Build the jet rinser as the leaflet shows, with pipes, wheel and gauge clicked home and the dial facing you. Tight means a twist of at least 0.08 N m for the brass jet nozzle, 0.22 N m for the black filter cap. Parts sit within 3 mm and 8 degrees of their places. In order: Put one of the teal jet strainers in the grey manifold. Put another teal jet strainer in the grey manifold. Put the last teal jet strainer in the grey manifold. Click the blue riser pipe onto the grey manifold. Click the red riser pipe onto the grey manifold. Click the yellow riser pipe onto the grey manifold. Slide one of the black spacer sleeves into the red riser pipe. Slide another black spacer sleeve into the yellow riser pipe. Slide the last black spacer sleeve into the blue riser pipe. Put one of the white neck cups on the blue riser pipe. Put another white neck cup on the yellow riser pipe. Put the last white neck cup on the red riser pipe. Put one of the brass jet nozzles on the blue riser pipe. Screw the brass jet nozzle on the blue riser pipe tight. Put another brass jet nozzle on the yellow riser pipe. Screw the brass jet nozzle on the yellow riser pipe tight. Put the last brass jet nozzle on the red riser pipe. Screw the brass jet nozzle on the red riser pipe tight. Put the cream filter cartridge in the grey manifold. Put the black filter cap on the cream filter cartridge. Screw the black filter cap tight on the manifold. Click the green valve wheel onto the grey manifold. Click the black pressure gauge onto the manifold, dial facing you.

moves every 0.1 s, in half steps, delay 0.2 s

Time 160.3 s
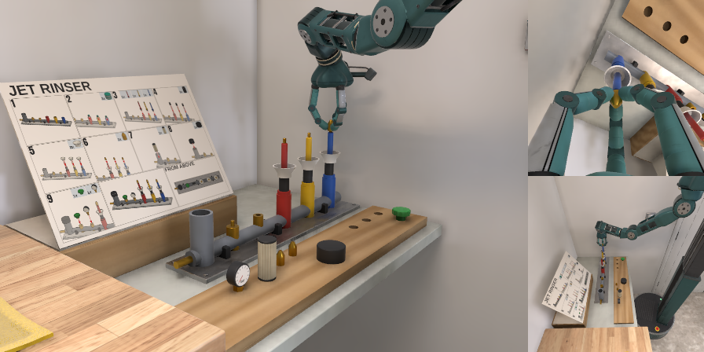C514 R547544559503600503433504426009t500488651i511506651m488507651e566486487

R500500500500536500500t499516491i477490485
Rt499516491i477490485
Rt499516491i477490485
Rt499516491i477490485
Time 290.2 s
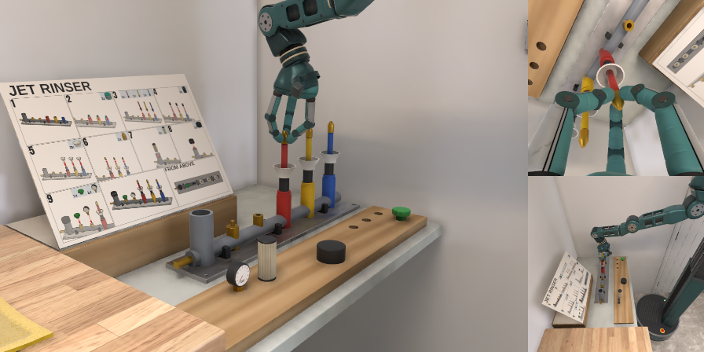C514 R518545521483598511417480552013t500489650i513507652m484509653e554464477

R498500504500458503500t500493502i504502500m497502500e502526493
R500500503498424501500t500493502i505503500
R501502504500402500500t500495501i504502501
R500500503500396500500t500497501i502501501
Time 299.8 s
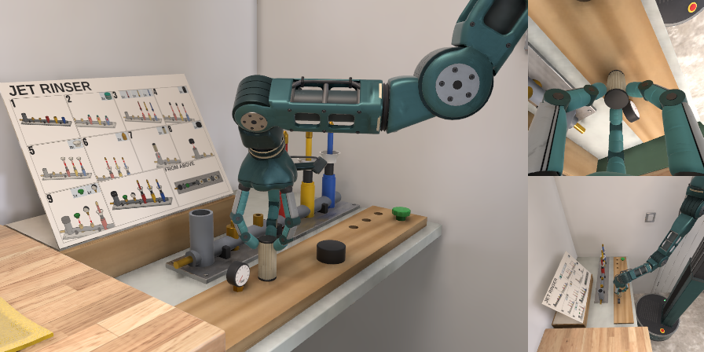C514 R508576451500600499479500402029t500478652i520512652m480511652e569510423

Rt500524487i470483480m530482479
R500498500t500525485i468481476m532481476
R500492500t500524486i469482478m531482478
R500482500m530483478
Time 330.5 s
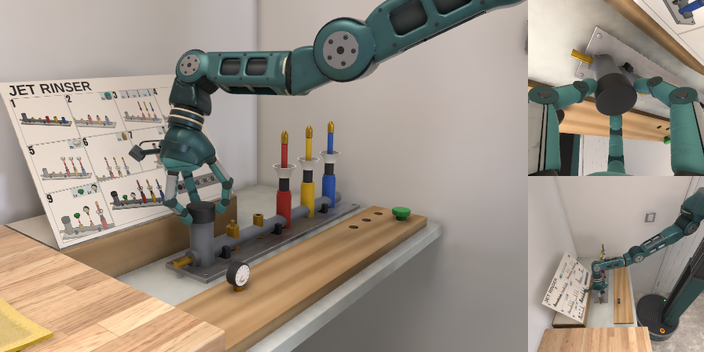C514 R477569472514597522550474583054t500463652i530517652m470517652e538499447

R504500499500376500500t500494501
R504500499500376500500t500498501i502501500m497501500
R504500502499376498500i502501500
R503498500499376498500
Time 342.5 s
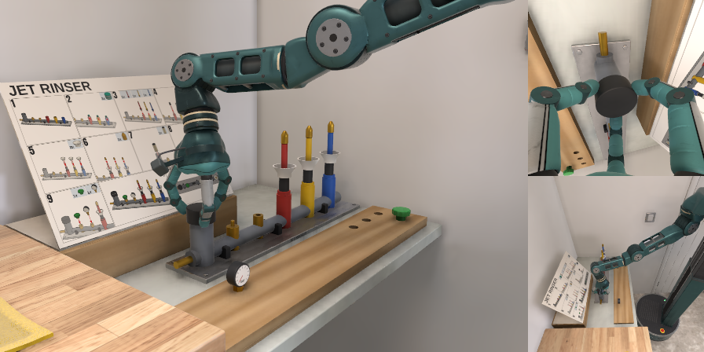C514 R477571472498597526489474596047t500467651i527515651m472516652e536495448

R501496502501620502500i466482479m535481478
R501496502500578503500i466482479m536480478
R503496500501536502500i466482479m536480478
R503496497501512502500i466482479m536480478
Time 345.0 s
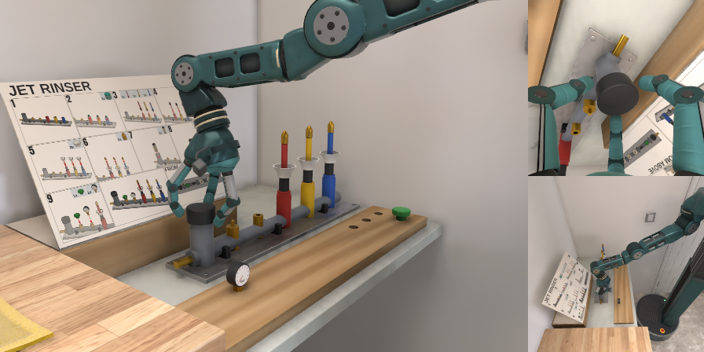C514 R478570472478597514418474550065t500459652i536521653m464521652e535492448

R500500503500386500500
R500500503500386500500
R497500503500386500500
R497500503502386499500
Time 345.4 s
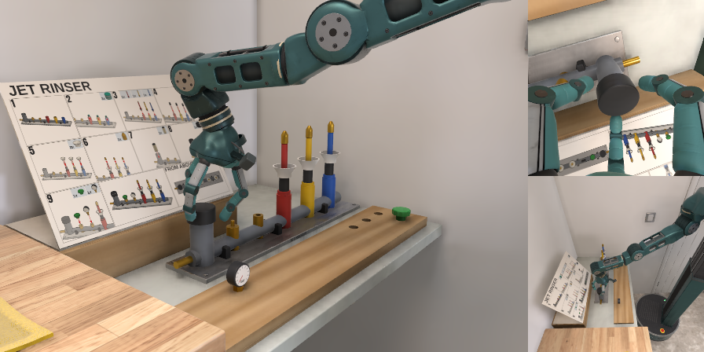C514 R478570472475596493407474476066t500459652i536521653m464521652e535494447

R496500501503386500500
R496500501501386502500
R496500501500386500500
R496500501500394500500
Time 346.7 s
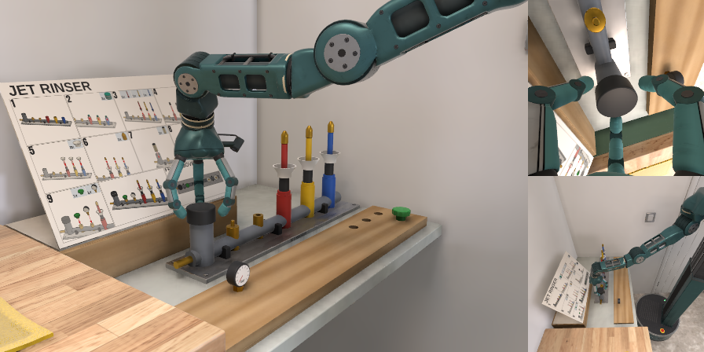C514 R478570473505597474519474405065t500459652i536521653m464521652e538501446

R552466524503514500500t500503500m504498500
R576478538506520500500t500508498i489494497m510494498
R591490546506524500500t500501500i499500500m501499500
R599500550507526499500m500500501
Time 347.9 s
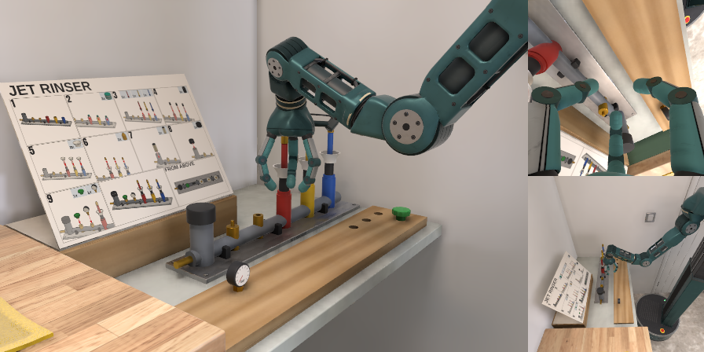C514 R521564495497599484480484403051t500466652i529517653m470517653e568528448

R594518547507524496500
R597518547506526498500
R594520547506526498500
R595520548507526496500
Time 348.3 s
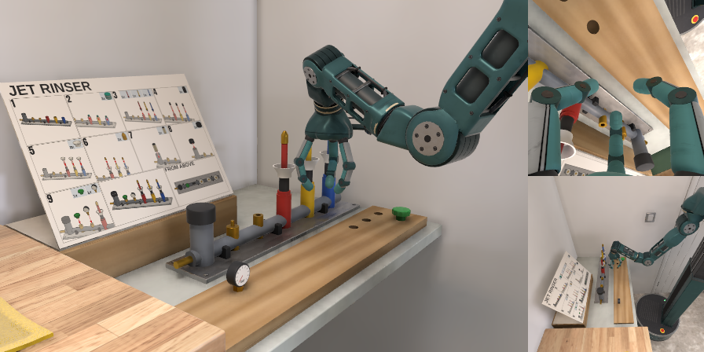C514 R543568506496599490462490408051t500466652i529517653m470517653e580533449

R594522547506524495500
R594524547506524495500
R593526545506524495500
R591528546506524495500
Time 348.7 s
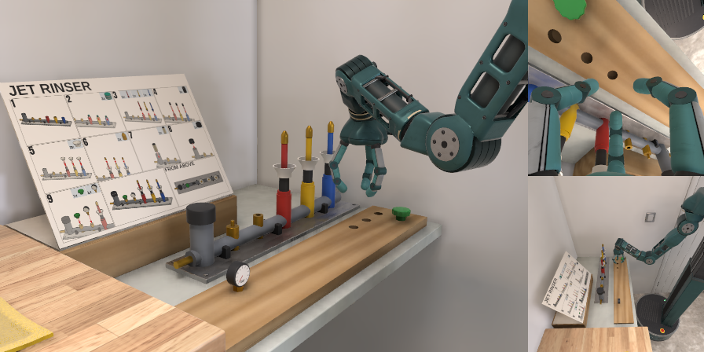C514 R560571515496600495447494415051t500466652i529517653m470517653e586535450

R587530545506522495500
R569532536505518496500
R546528524503512497500
R522516510502506499500
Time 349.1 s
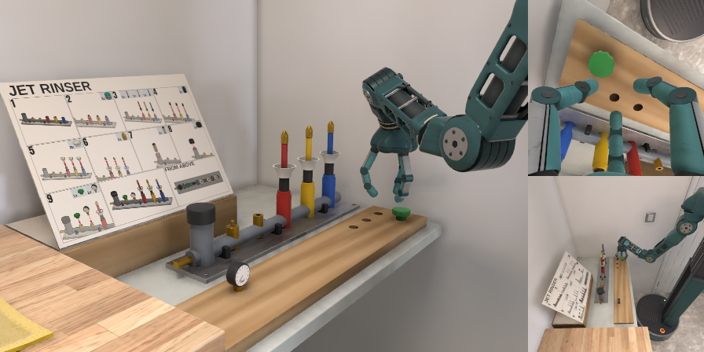C514 R580578525499600499432499426051t500466652i529517653m470517653e593535453

R508506504
hold
hold
hold
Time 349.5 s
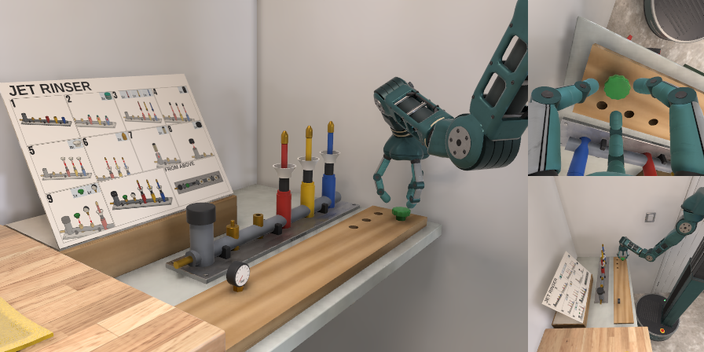C514 R585581527499600500429499429051t500466652i529517653m470517653e594535454

hold
R497500500
hold
hold
hold
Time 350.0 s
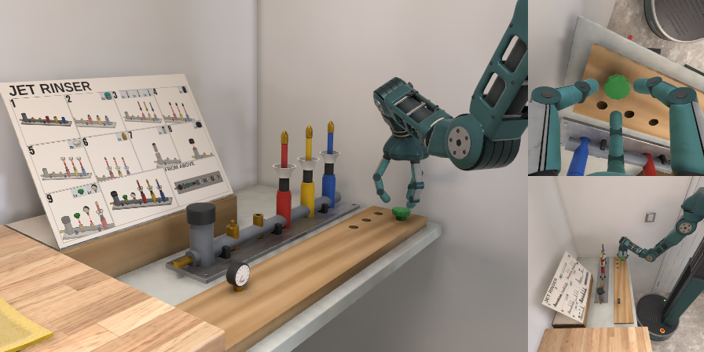C514 R584581527500600500430500429051t500466652i529517653m470517653e594535454

R502516499
R503532497
R503536497
R502526499
R500514500
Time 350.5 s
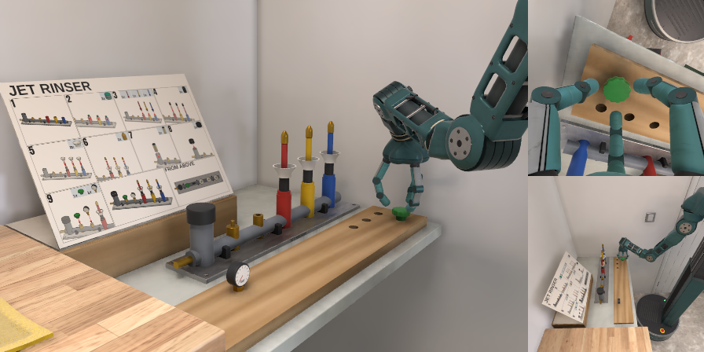C514 R585585527500600500430500429051t500466652i529517653m470517653e595535453

hold
R500500500
hold
Rt500502500i497499500m503498500
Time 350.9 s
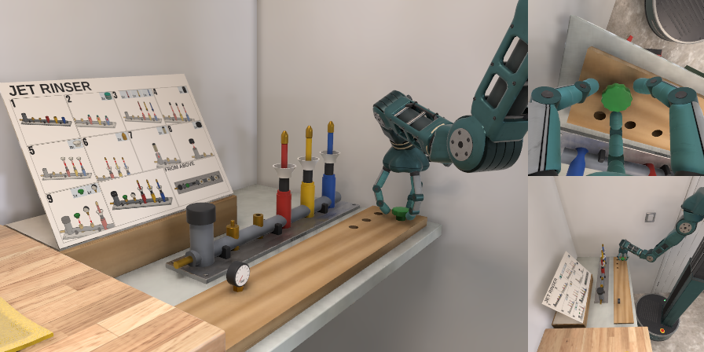C514 R585588527500600500430500429051t500466652i529517653m471517653e595535453

Rt500505500i495497500m505497500
hold
Rt500505500i495497500m505497500
Rt500505500i495497500m505497500
Rm505497500
Rt500504500i500500499m501499499
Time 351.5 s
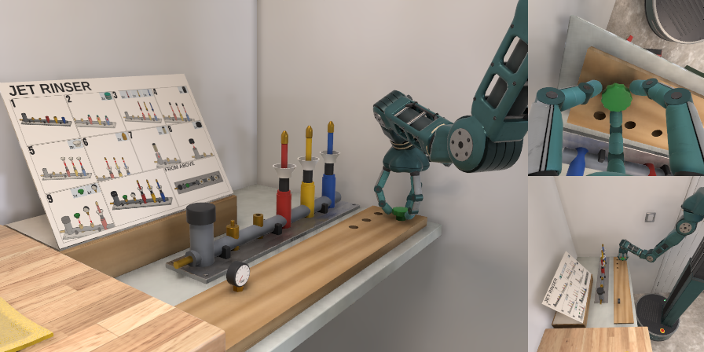C514 R585588527500600500430500429040t500471652i525514653m475514653e595536453

Rt500506498i491495496m510494496
Rt500520491i474485485m527485485
Rt500531482i461477471m540477470
Rt500534479i458476466m542476465
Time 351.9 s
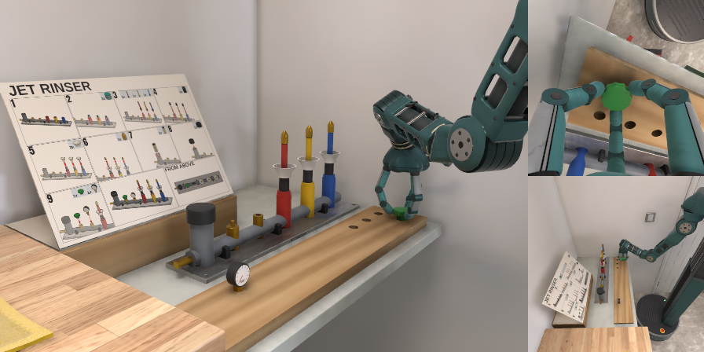C514 R585587527500600500430500429034t500475652i523513652m478513653e595536453

R500492500
R500482500i459477467
R500468500t500532480
R500460500m542476465
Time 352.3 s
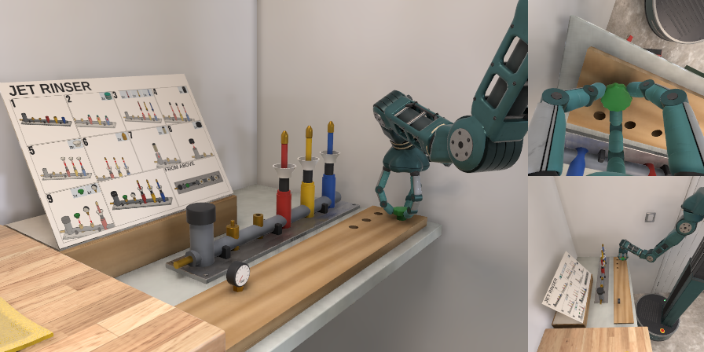C514 R585587527500600500429500429031t500477651i521512652m479512652e595535453

R500470500
hold
hold
hold
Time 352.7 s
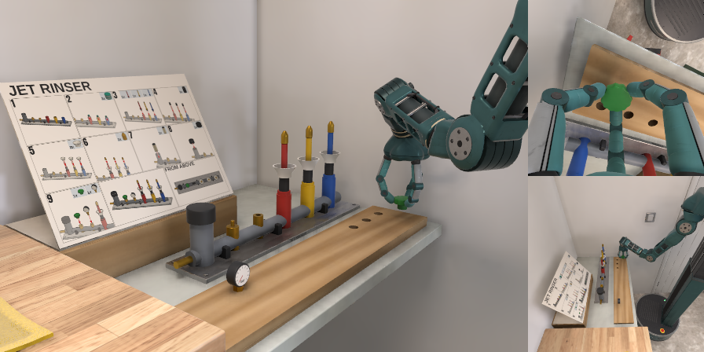C514 R585581527500600500430500429031t500477651i521512652m479512652e594535453

R482482494500498500500
R463464487500494500500
R434458474500490500500
R414464463499486498500
R400472459499482498500
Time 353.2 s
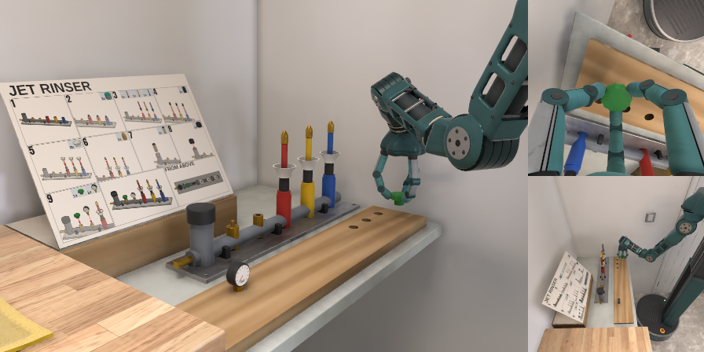C514 R580576525500600500431500427031t500477651i521512652m479512652e592535453

R397478458500482500500
R397484458500482500500
R396486460498482501500
R394488458498482501500
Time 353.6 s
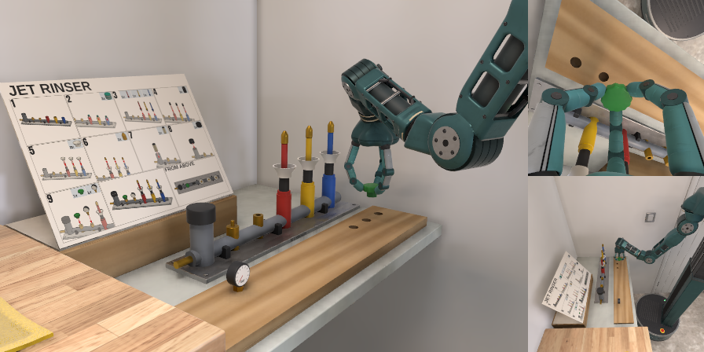C514 R560571517501600500440501420031t500477651i521512652m479512652e583534450

R394492458498482501500
R396494457500482500500
R397494458500480500500
R394496458500480503500
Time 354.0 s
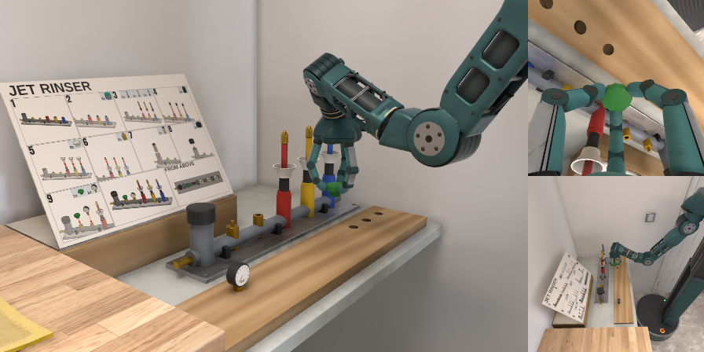C514 R539568508501600500451500413031t500477651i521512652m479512652e573531449

R394498458500482503500t500532481i459478468m542477465
R396500457498482501500i459478468m542477465
R394502458500482500500i459478468m542477465
R396506460500482500500i459478468m542477465
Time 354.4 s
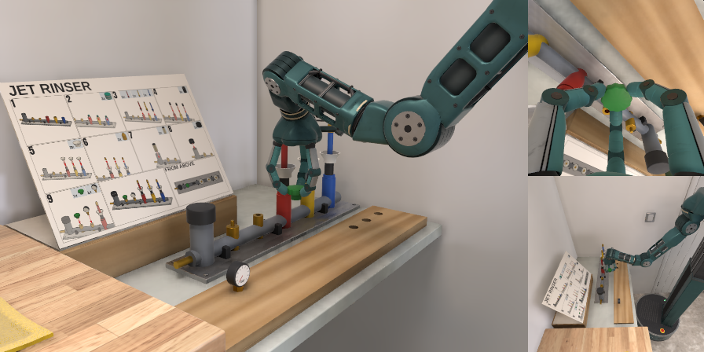C514 R520568501500600500462500408031t500477651i521512652m479512652e565527447

R398510460501482502500i459478468m542477465
R416516466500484503500i459478468m543477465
R438522473500488503500i459478468m543477465
R468522487i459478468m543477465
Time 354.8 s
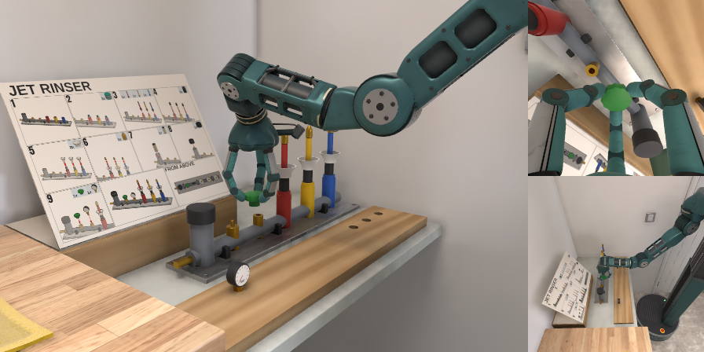C514 R499569492501600500474500403031t500477651i521512652m479512652e552518445

R489518496i459478468m543477465
Ri459478468m543477465
Ri459478468m543477465
Ri458478468m543477465
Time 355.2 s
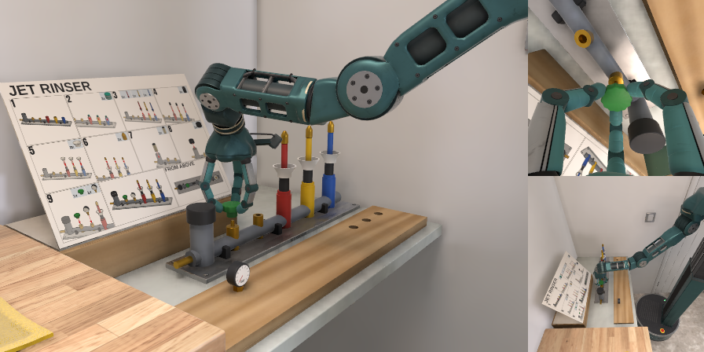C514 R490574488500600500479500402031t500477651i521512652m479512652e547513444

Ri458478468m543477465
R501502502i458478468m543477465
R501504502500502500500i458478468m543477465
R503508503i458478468m543477465
R501512502i458479468m543477465
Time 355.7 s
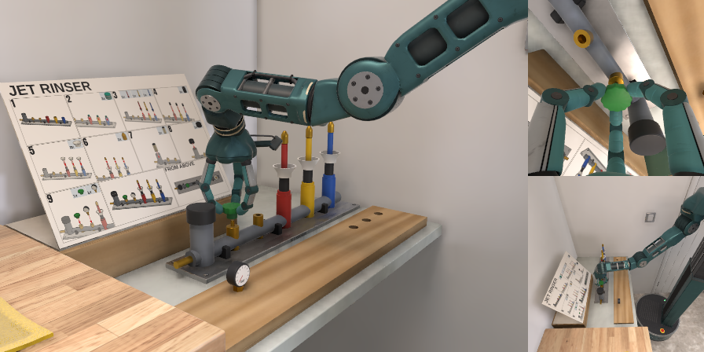C514 R490574489500600500479500402031t500477651i521512652m479512652e547513444

R503518500i458479468m543477465
R500526500i458479468m543477465
R500532500i458479468m543477465
R500530500i458479468m543477464
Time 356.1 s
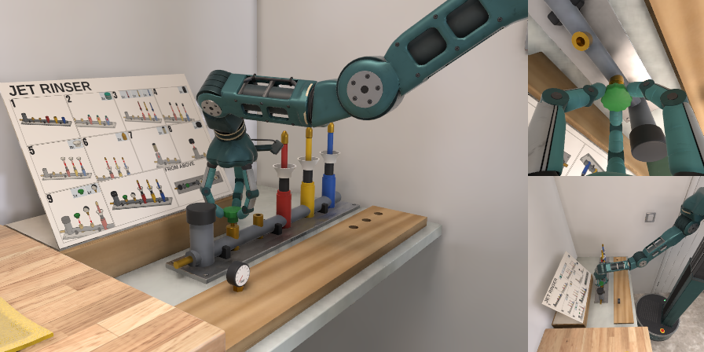C514 R491576489500600500478500402031t500477651i521512652m479512652e547513444

R502534499i458479468m543477465
R501536502t500532480i459476467m541476466
R501538502
hold
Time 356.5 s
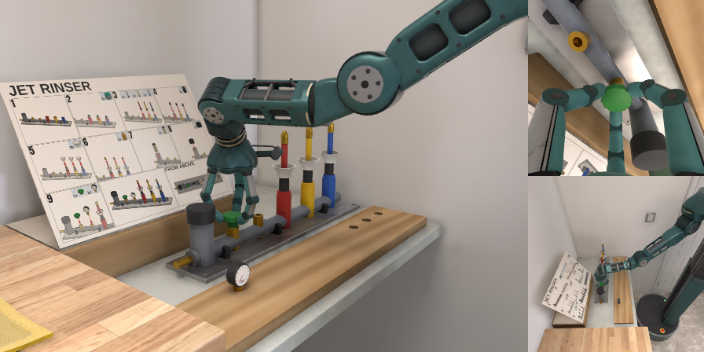C514 R491579489499600501479501402031t500477651i521512651m479512652e546511445

hold
R500524500
R500512500
R500504500
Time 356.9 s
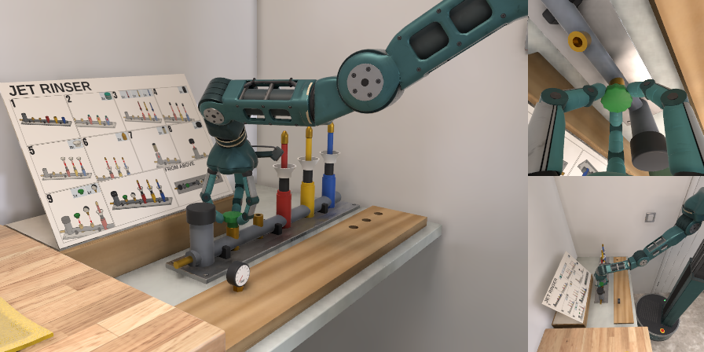C514 R491579489499600501479500402031t500477650i521512651m479512651e546511445

R501496502
R501494502
hold
hold
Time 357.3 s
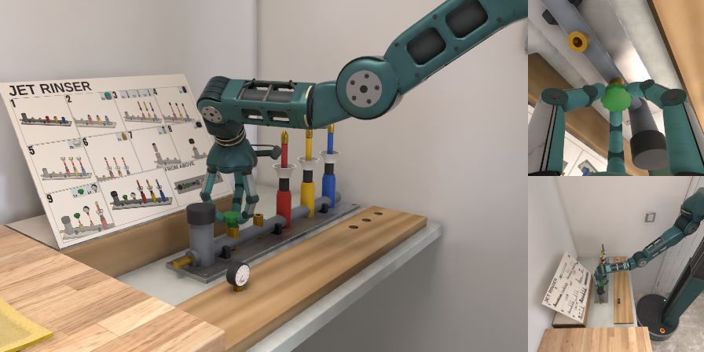C514 R491578489500600500478500402031t500477651i521512651m479512652e547513445

Rt500525487i467481478m533481477
Rt500509497i487493495m513493495
Rt500499500i500500501m500500501
Rt500499500i501500500m499500500
Rt500499499i501501499m499500499
Rt500498499i501501499m499500499
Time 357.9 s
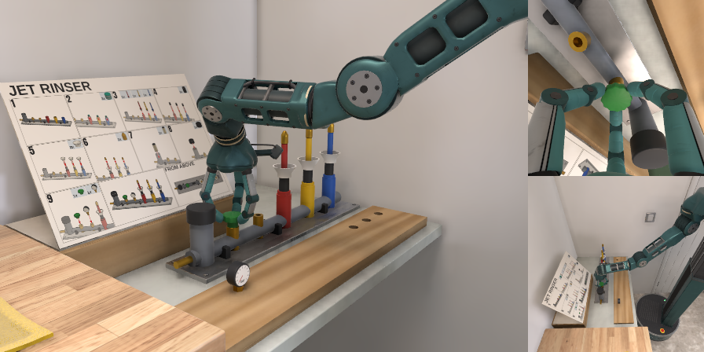C514 R491578489500600500478500402035t500475651i523513653m477513653e547513445

Rt500494500i505503499m495503499
Rt500493501i506504500m494504500
Ri505503500
R500502497t500497501
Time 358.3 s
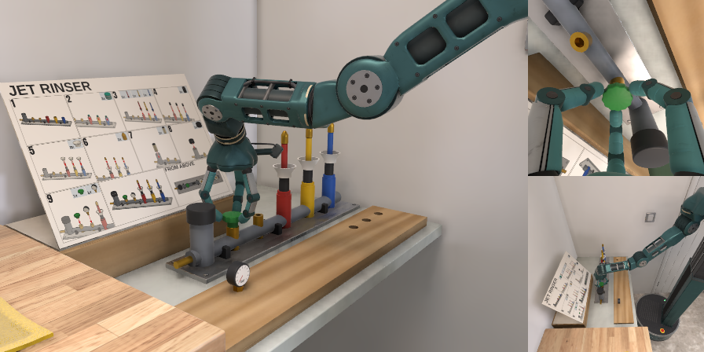C514 R491578489500600500478500402043t500471651i526515652m474515652e547513445

Rt500498501m499500500
hold
hold
R502478499t500502500i498499500m502499500
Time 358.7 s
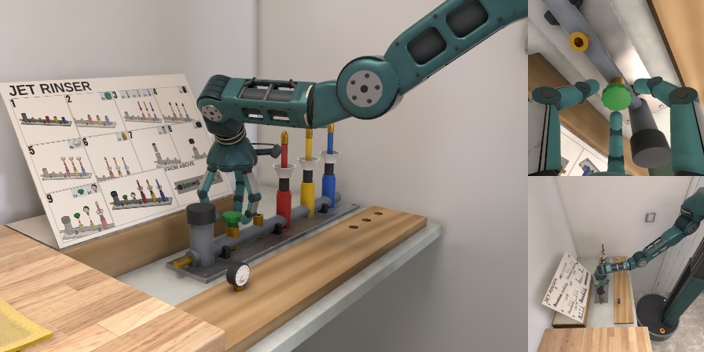C514 R491578489500600500478500402051t500466652i530517652m470517652e547513444

R502452496t500505500i497498500m504498500
R501430483498500501500
R503426463497498503500t500501500i500500501m501500500
R506440435495496504500t500508497i489494496m511494496
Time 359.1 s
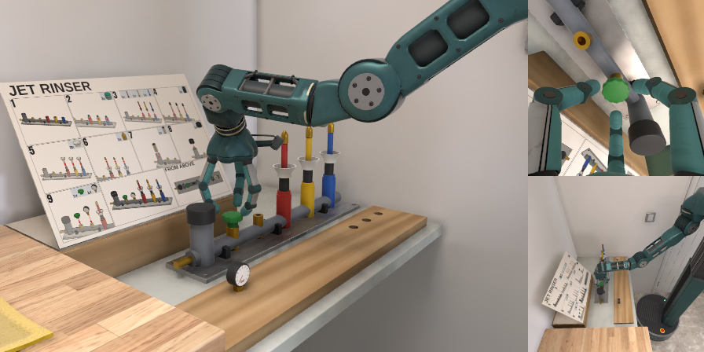C514 R491570488499600500478500402045t500470652i527516652m473516652e548514444

R508466413493496504500t500501500i499499500m501499500
R510494400493496504500t500505499i494496498m506497498
R510512400491496505500t500496502i503502502m496502502
R511526402491496505500t500497501
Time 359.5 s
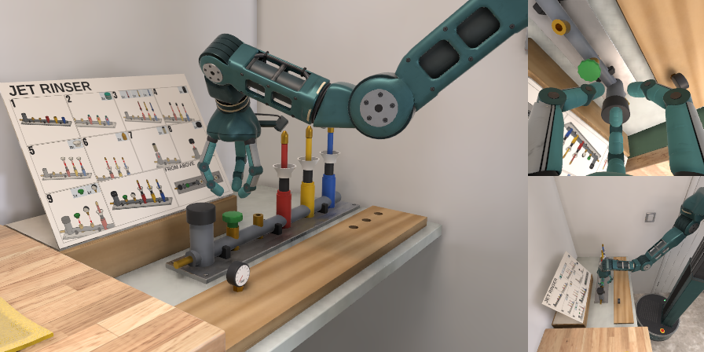C514 R492562472496600496481496402036t500474651i523513651m478513651e551521436

R508534404491496505500
R508542407494494505500
R509546414494496505500
R506542432494496505500
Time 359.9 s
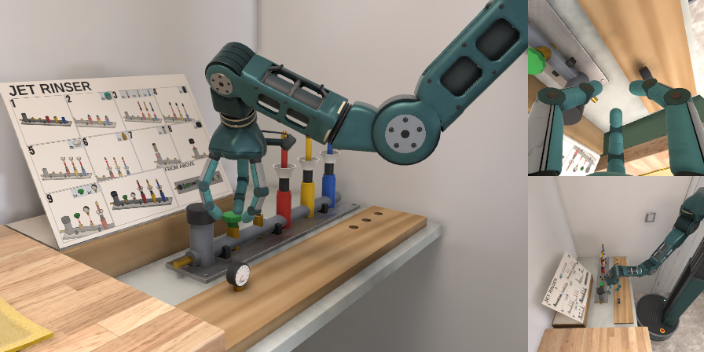C514 R494568452492599491484490402041t500471652i525514652m475514652e558528427

R504534455
R502520477
hold
hold
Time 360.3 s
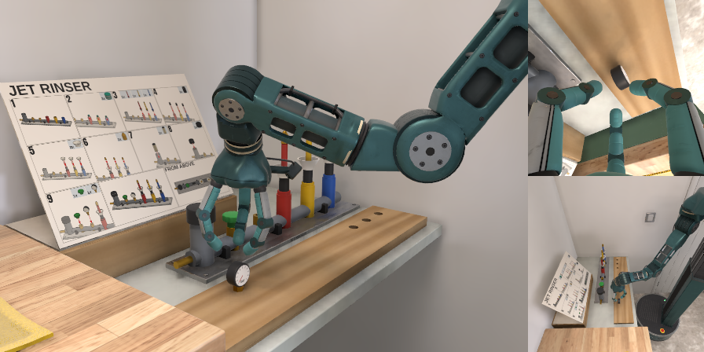C514 R495575441490599488486487402041t500471652i525514652m475515652e562531423

hold
R501510502
R503522500
R503528500
R502528499
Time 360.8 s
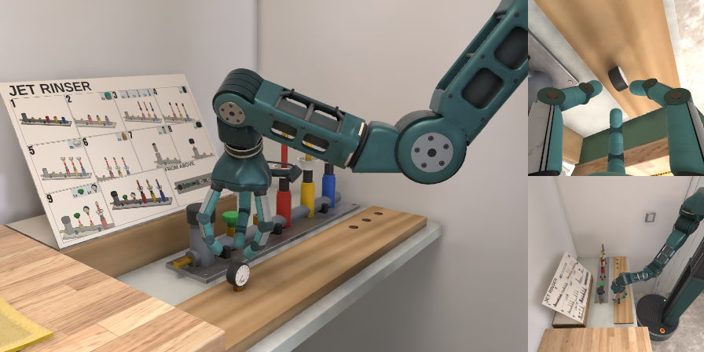C514 R495576441490599488487487402041t500471652i525514652m475515652e563531423

R500528500
R500528500
R500524500
R500518500
